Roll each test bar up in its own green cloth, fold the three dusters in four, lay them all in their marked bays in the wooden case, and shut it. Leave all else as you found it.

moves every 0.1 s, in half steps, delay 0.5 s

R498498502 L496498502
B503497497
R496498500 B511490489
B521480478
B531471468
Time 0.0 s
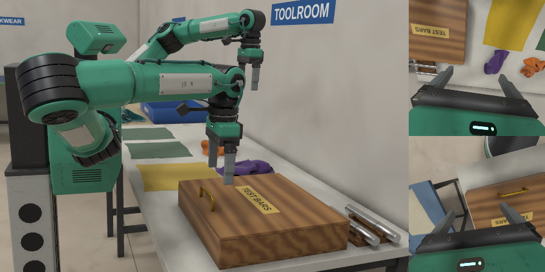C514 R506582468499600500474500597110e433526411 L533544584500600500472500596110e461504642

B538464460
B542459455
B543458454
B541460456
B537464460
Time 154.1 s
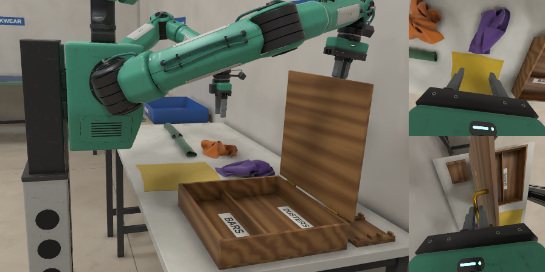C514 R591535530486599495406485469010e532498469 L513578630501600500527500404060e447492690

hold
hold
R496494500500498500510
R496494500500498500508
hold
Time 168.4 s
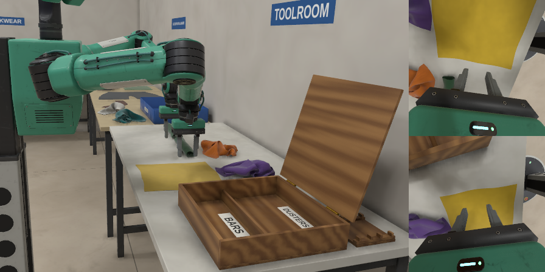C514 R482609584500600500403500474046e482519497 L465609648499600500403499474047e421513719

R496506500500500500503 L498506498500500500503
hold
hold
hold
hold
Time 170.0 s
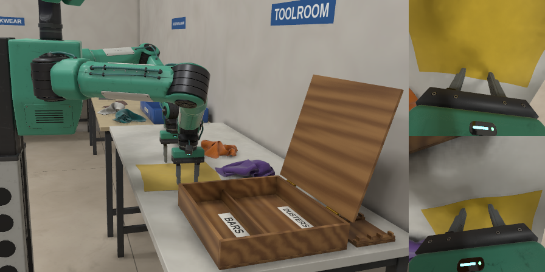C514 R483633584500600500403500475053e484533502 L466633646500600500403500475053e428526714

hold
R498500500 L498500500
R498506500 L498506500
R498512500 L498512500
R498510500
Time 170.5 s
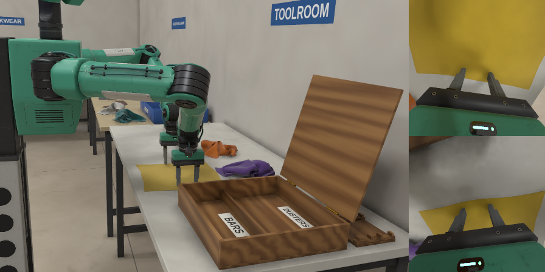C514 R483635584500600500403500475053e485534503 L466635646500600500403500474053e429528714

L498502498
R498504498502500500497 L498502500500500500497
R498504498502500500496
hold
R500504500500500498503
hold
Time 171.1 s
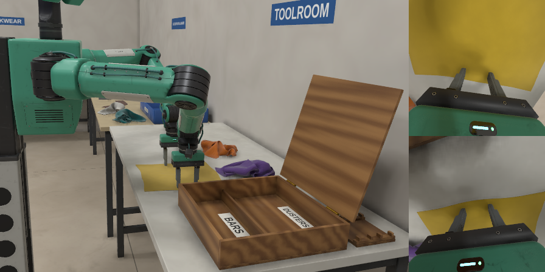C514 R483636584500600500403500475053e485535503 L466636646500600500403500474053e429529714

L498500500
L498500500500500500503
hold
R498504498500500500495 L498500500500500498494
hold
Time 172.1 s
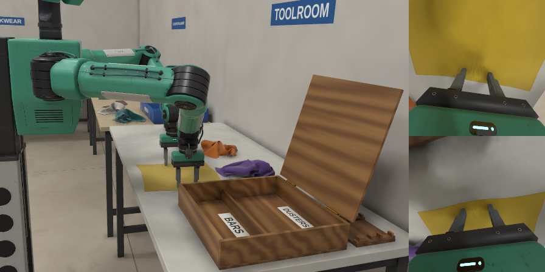C514 R483636584499600500403499475048e485535503 L466637646500600500403500475047e429529714

hold
R498504500500500500495 L500500498500500500494
hold
L498500500
hold
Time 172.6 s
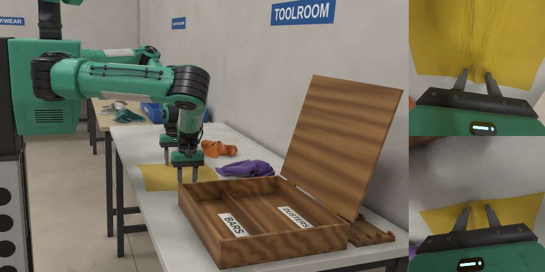C514 R483636584500600500403500475041e485535503 L466637646500600500403500475042e429529714

R498504498502500500494 L498500500500500500495
hold
hold
hold
R500504498500500498495 L500500500500500500494
hold
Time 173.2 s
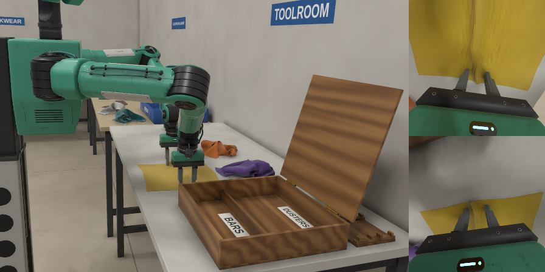C514 R483636584500600500403500475036e485535503 L466637646500600500403500475036e429529714

hold
R498504498
R498504498500500500494 L498500500500500498495
hold
hold
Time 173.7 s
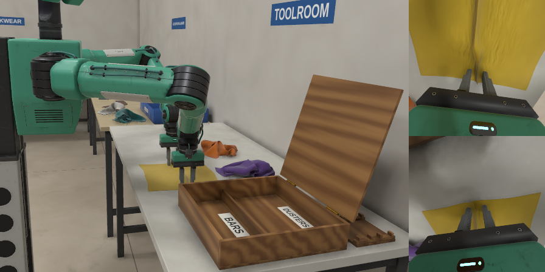C514 R483636584500600500403500474026e485535503 L466637646500600500403500475025e429529714

hold
R500504498500500500495 L498500500500500500495
hold
hold
hold
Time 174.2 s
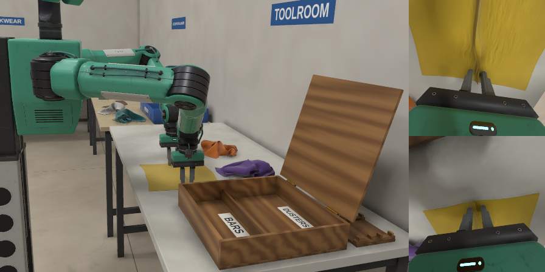C514 R483636584500600500403500474020e485535503 L466637646501600500403500475020e429529714

R498504498500502500494 L498500500502500500494
hold
L500500498500500500500
hold
R498504498500500500496 L498500500500500500497
hold
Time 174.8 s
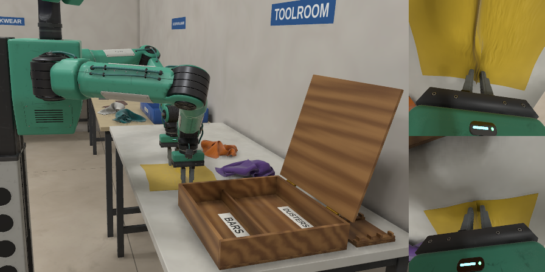C514 R483636584500600500403500474011e485535503 L466637646500600500403500475009e429529714

L498500500500500500505
hold
R498504498498500500495 L498500500500500500495
hold
hold
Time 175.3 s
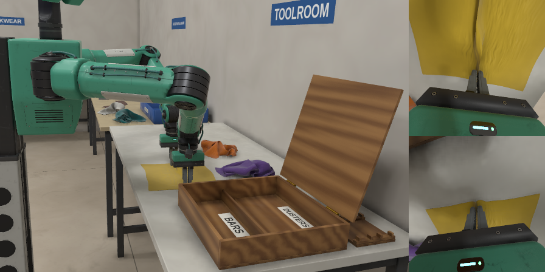C514 R483636584500600501403500475005e485535503 L466637646500600500403500475003e429529714

hold
hold
hold
R498494498 L500490500
R498482498 L500480500
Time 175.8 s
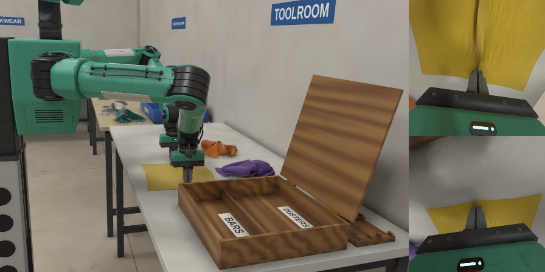C514 R483636584500600500403500475002e485535503 L466637646500600500403500475002e429529714

R500470498 L500470500
R500464498 L500464502
R502462500 L502460502e496474500
R502460502 L502460502
R502458500e498474496 L502460500
R502456500e498470496 L500458500
R500454500 L502452502
R500450502 L502450502
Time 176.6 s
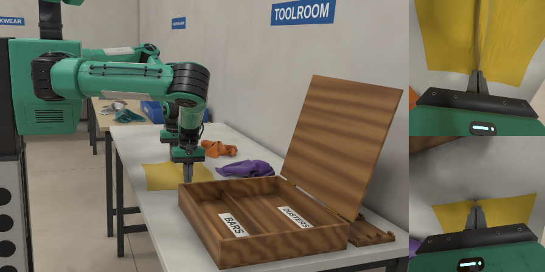C514 R483631584500600500403500475002e484532502 L467631646500600500403500475002e428526715

R502446502 L502448500
R502444500 L500446500
R502448500 L500446502
R502450502 L502448502
R500454502e494474497 L502454500
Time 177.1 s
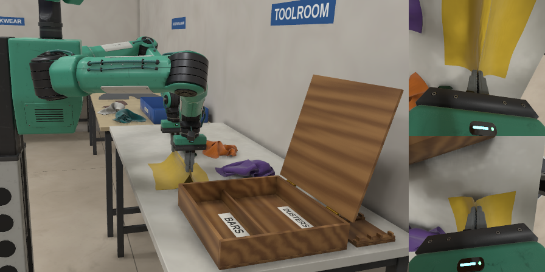C514 R484620584500600500403500475002e483525500 L468620647500600500403500474002e425518716

R500458500 L502460500e492480499
R500466500 L500466500e494480499
R500472500 L500472500
R500484500 L498486500
hold
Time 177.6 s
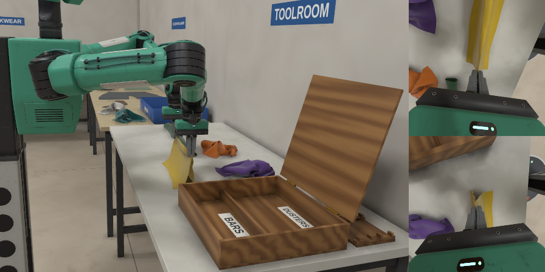C514 R485606584500600500403500475002e482519497 L469606647500600500403500474002e422511718

L498500500
hold
hold
hold
hold
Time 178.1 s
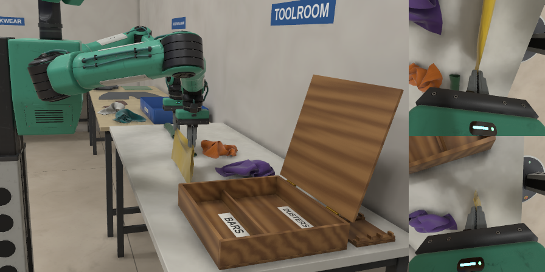C514 R486598585500600500403500475002e480514496 L469598647500600500403500474002e420507718

R496500500
hold
hold
hold
hold
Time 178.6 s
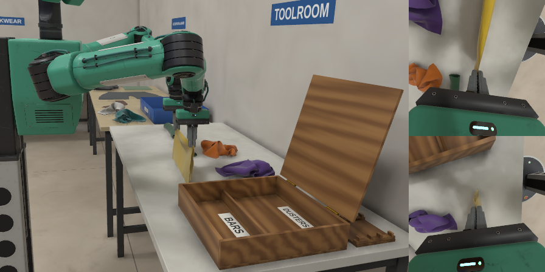C514 R486598585500600500403500475002e480514496 L469598647500600500403500474002e420507718

hold
hold
hold
hold
hold
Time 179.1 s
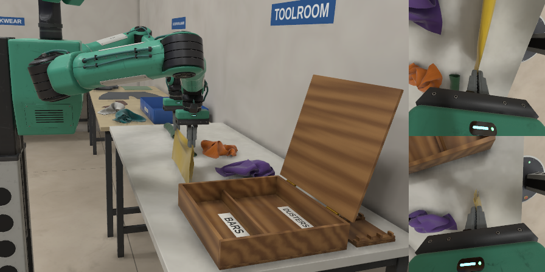C514 R486599585500600500403500475002e480514496 L469598647500600500403500474002e420507718

hold
hold
hold
hold
hold
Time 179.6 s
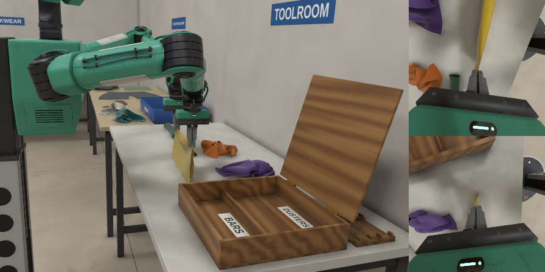C514 R486599585500600500403500475002e480514496 L469598647500600500403500474002e420507718

R492508497 L492506499
R484516495 L486516497
R479522494 L480524496
R475524494 L475524494
R471524495 L471522493
R467522493 L467522491
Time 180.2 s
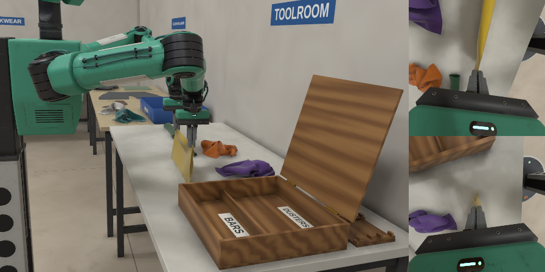C514 R486599585500600500403500475002e480514496 L469598647500600500403500474002e420507718

R465520491 L463522491
R463520489 L463520491
R463520491502500498500 L465518491500500498500e502504500
R465520491502500496500 L465518491502500496500e504502498
R467518493501500494500 L467518491501500494500e504504498
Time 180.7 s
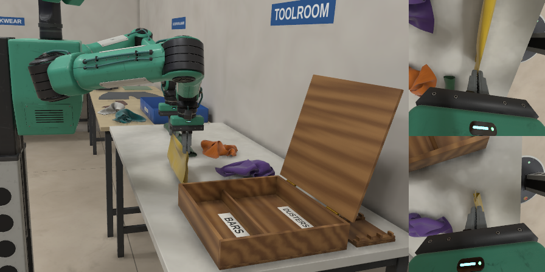C514 R481605583500600500403500475002e481517496 L464604646500600500403500474002e420510718

R469518493503500490500e502504502 L469518491503500490500
R469518493503500488500e503506508 L469518493503500488500
R469518493503500488500e505508506 L469520493503500488500
R469522493503500490500 L469522493503500490500
R469524493503500490500 L469524491503500490500
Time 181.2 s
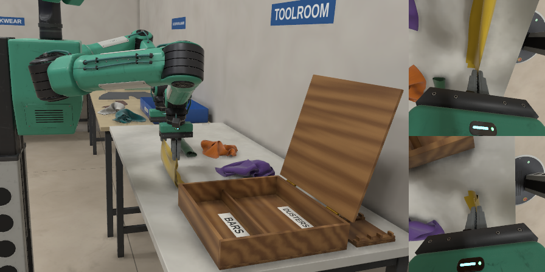C514 R471610581501600500403502475002e481520495 L455610643502600501403502474002e421511718

R469528491503500488500 L469528493503500488500
R469528491503500488500 L469528493503500488500
R469526493503500488500 L471526493503500488500
R471526495503500488500 L473526494503500488500
R475528494503500486500 L475526494503500486500
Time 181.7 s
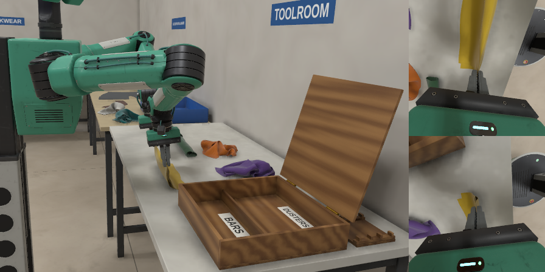C514 R464616579511599503404512475002e482522496 L447616641511599503404512475002e422513717

R477528494503500486500 L477526494505500486500e512552497
R479526494503500488500 L479526494505500488500e506566499
R482524496503500488500 L480526496503500488500e502562502
R484522495503500488500 L482522498503500488500
R484520495503500488500 L484518497503500488500
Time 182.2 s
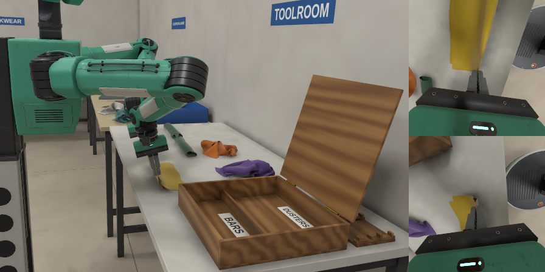C514 R456623577522597506406523476002e484530500 L440623639522597506406523475002e426521716

R486518495503500490500 L486516495503500490500
R488514497501500492500e498536502 L488514495503500492500
R488508497501500492500e496538496 L490510497501500492500
R490506497501500494500e493534493 L490506499501500494500
Re495518492 L494502499
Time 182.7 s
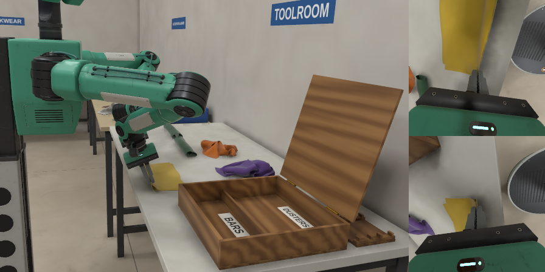C514 R451630576534594509409535477002e485540504 L435630638534594509409535476002e428536715

hold
L498500500
hold
hold
hold
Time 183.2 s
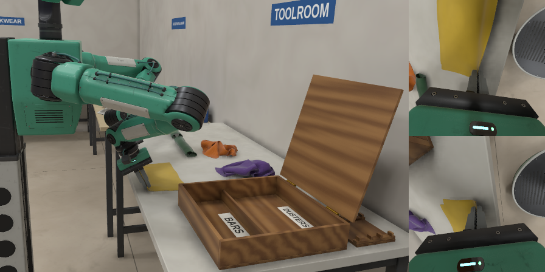C514 R448634575540591510412542477002e484550505 L432634637541591511412542477002e430543712

R498498500500500500510 L498498500500500500510
R498498500500500500520 L498496500500500500520
R498496500
R498496500500500500512 L498496500500500502512
R498494500500500502500 L498494500
R494494499 L500492500498500502500
R496486498499500506500 L498488498499500506500
